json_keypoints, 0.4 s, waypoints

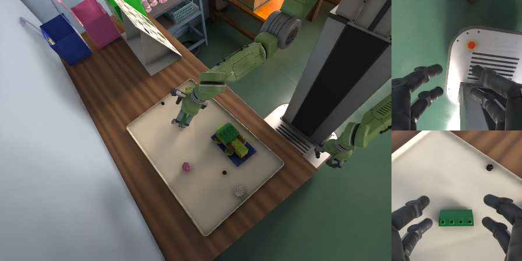R 516 -305 826, 40 -45 -80, -74 -67 1, 74, tips 19 -45 147, 18 45 146, -18 46 147, -18 -45 146. L 124 192 559, 0 0 -100, 11 -99 0, 40, tips 18 28 146, 18 -28 146, -18 -28 146, -18 28 146. Base. Camera 640 134 1516, -16 -43 -89, -76 62 -17
{"right": {"points": [467.5, -250.8, 921.4, 550.7, -273.6, 825.6, 480.7, -336.6, 826.1], "thumb": [18.6, -44.9, 146.7], "index": [18.4, 45.2, 146.2], "middle": [-18.4, 45.7, 146.7], "ring": [-18.4, -45.2, 146.4]}, "left": {"points": [123.9, 192.5, 679.4, 127.2, 162.6, 559.5, 120.6, 221.9, 559.4], "thumb": [18.4, 27.9, 146.2], "index": [18.4, -27.7, 146.4], "middle": [-18.4, -27.7, 146.4], "ring": [-18.4, 27.7, 146.4]}, "base": [0.0, 0.0, 0.000]}

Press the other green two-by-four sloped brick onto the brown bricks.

{"right": {"points": [512.8, -300.4, 944.3, 554.5, -276.2, 824.8, 484.7, -339.3, 824.7], "thumb": [18.5, -44.8, 146.8], "index": [18.4, 45.4, 146.0], "middle": [-18.4, 45.8, 146.5], "ring": [-18.4, -45.0, 146.1]}, "left": {"points": [124.9, 192.2, 679.3, 128.0, 162.1, 559.4, 121.4, 221.8, 559.3], "thumb": [18.4, 28.2, 146.2], "index": [18.4, -28.2, 146.4], "middle": [-18.4, -28.2, 146.4], "ring": [-18.4, 28.2, 146.4]}, "base": [0.1, -0.1, 0.000]}
